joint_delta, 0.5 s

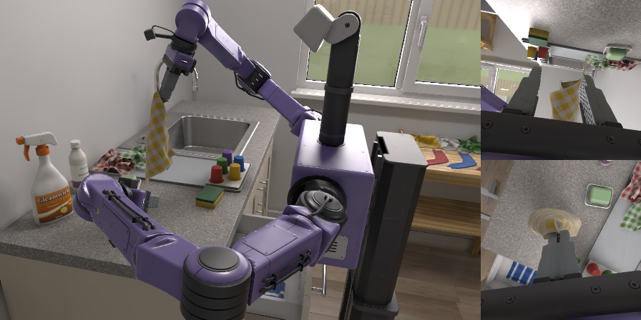R joints 120 23 108 81 48 136 -25, 500 -59 1286, 35 13 -93, 58 -81 11, 2. L joints 108 68 74 106 -10 -69 -52, 482 145 1071, -2 -87 -50, 100 -2 0, 50. Torso joints 729. Base. Camera 97 902 1555, 17 -90 -41, -98 -21 4

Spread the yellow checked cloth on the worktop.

R452520567515480510727504 B500500500
